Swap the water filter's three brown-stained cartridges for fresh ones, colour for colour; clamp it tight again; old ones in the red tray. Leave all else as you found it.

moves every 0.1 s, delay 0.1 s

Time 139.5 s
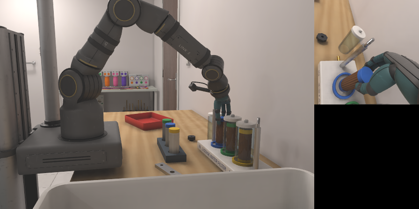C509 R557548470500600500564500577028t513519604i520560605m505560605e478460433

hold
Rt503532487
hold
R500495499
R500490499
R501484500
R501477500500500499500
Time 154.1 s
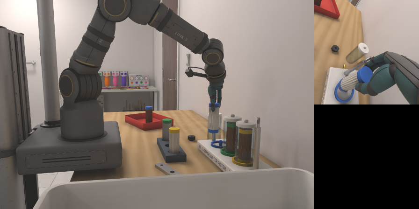C509 R552536471500600500548500588029t512518604i520560605m505559605e472457431

R513506498500514499500
R508510498500508500500
R504509499
R502505499500501500500
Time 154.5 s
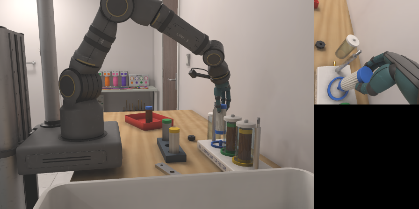C509 R557538470500600501563500578029t512518604i520560605m505559605e474458433

hold
hold
hold
R500505499t504531488i498483495m500485494
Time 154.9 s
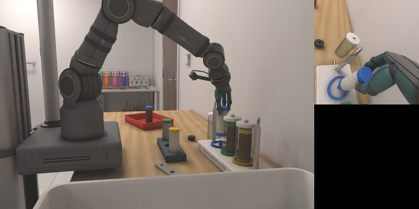C509 R558539470500600500564500577029t512518604i520560605m505559605e474458433

R501511499t505537484i498480493m499482492
R501518499t505537483i498479493
R501521500t505537483m499481492
R500522500
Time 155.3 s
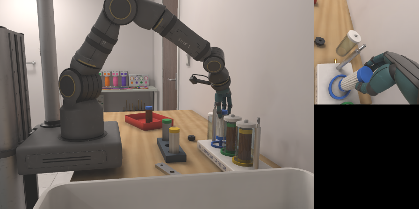C509 R558543470500600501564500577028t512519604i520560605m504558605e476459432

R500520500
R499521500
R500521500
R500516500
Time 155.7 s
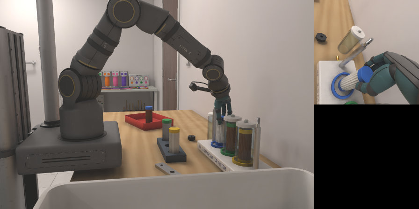C509 R558549470500600500564499577027t512519604i521560605m503558605e478461430

hold
hold
R501506500t503529490i498484496m501487495
R500501500500499501500t501511498i499495499m501496499
R500500500t500499500i500501500m500501500
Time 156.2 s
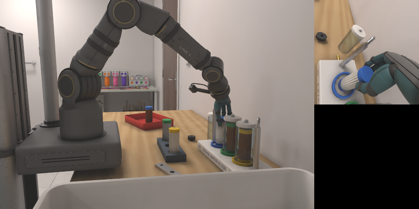C509 R558549470501600501564499577027t512519604i521559605m503557604e479462430

R500500500i500501500m499501500
R500495500t500499500i500502500m499502500
R500488500t500499500i500502500m500502500
R500474501t500495500i500506500m500506500
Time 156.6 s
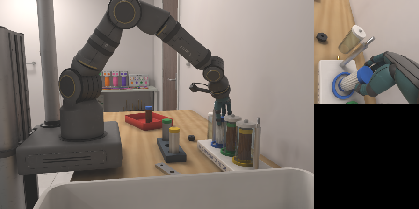C509 R558549470500600501563500577032t512516604i521562605m503559605e478462430

R501462503t500489499i499510500m501511500
R501454512t500486500i499515500m501515500
R502453524t500485500i499517500m502517500
R503462539t500487500i500515499m501516500
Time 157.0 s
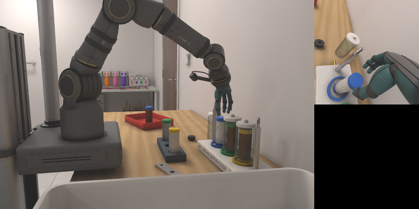C509 R558537471500600501563499577053t512506604i520572605m504570605e474458433

R504474551i500507500m501510500
R505485558
R505493561500501500500
R505500559
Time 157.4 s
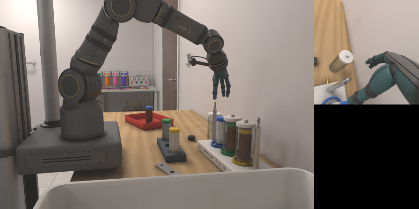C509 R559527487500600500563500577080t512493604i520587605m505585605e474457440

R504508554
R503520541
R502529528
R501529514
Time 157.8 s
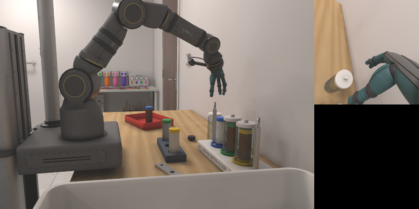C509 R561529506500600500564500577080t512493604i520586605m505586605e480461448

R501523505
R500513500
hold
hold
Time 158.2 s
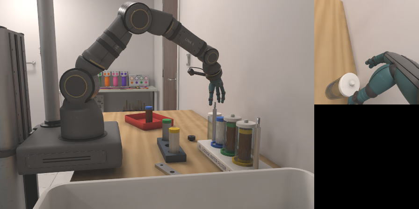C509 R561537510500600500564500577080t512493604i520586606m505586605e483463450

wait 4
R501499499
hold
hold
hold
R500506499t500505501i500499500m500497500
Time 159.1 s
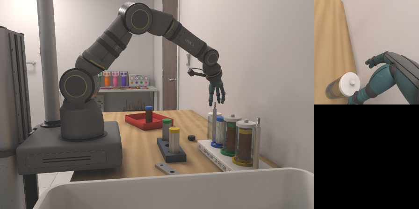C509 R561538510500600500564500577080t512493604i520586606m505586605e484463450

R500513499t500506501i500497500m500495500
R499525498m500495500
R499533498i500497500m500496500
R499532498t501500500i500501500m500499500
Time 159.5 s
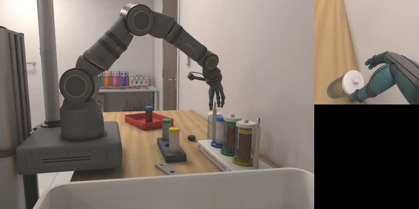C509 R561543509500600500564500577071t512498605i520582606m505581605e485464450

R500525499t501509501i500496501m500495500
R500514499t500500499i500499499m500499500
Rt500504500i500498500m500497500
Rt500515500i500493501m500493500
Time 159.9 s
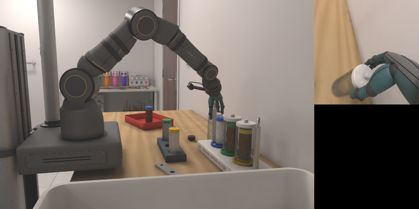C509 R561551509500600500564500577064t513502605i520580606m505578605e488468450

Rt500498500i500499500m500502500
Rt500493499
Rt500493499i500503499m501500500
Rt500497499i500496499m501500500
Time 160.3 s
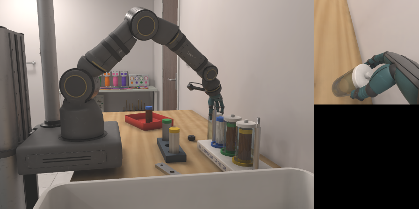C509 R561552509500600500564500577064t513502605i520578606m505578605e488468450

Ri500490500
Ri500489500m500501500
Rt500502500i500496500m499499500
Rt500511501m499495500
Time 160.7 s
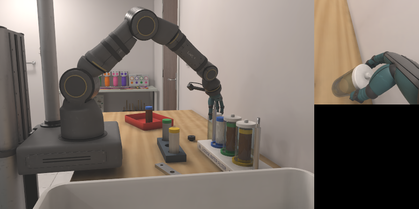C509 R561551509500600500564500577060t513500604i520569606m506577605e488468450

Rt501519500i499496500m500490500
Rt501523498i499492499m500488498
Rt501518498i499489499m500492499
Rt501519497i499485498m500491498
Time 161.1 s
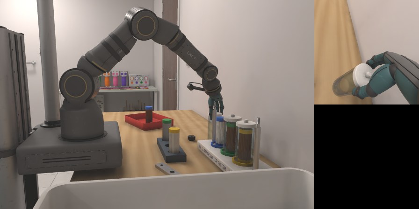C509 R561552509500600500564500577050t513508605i520571605m505571605e488468450

R500499500
R500494500t501520497
R500487500i499487499
R500473499
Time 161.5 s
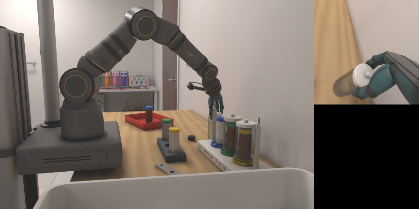C509 R561551509500600500564500577050t512508604i520570605m506570605e488468450

R500460499
R500447499
R500439499
R500435499
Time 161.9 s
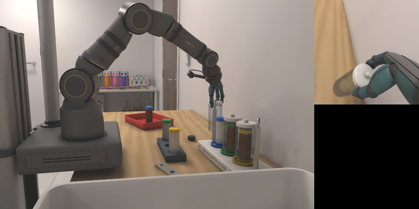C509 R561537509500600500564500577050t512508605i520570605m506570605e484464450

R500434498
R500436491
R499440482
R498450467
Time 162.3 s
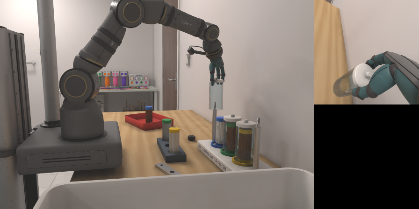C509 R561514508500600500564500577050t512508605i520570605m506570605e478459450

R497461455t503520497
R497475444
R496487439
R496499438
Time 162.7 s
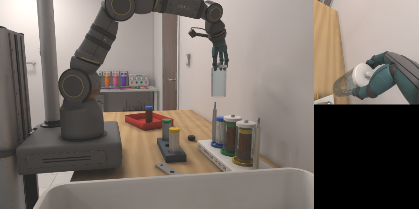C509 R559501492500600501564499577050t513508604i520570605m506570605e472455445

R496508441
R497520453
R498530467
R499531483
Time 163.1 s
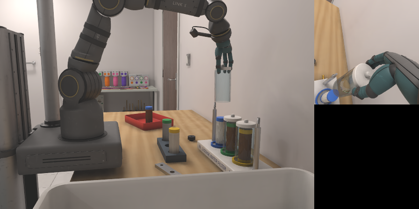C509 R558505473500600501564499577050t513508604i520570605m506570605e466453441

R500525493
R500514498
hold
hold
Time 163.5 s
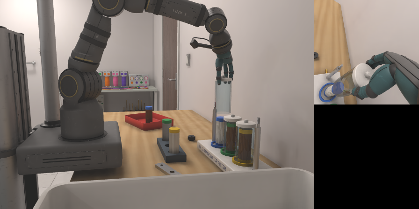C509 R558513470500600501564500577050t513508604i520570605m506570605e467453439

hold
R501506499
R501515499501500501500
R501530498
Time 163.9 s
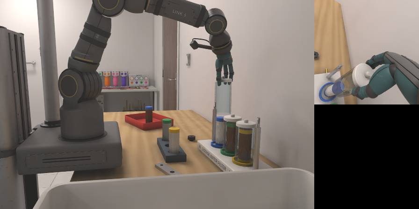C509 R558514470500600500564500577050t513508604i520570605m506570605e467453439

R500542498
R500550499501500501500
R500553500
R500546500
